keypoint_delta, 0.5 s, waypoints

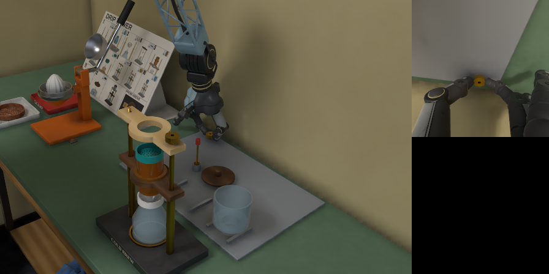R 53 738 1274, 18 96 20, -75 0 66, 21, tips 0 -26 175, 30 117 164, 0 19 177, -30 109 170. Base. Camera 771, 3 51 86, 100 -6 0

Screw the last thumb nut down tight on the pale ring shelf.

R471495475489500510510500491t500504499i500493504m500497499r500497502 B500500500
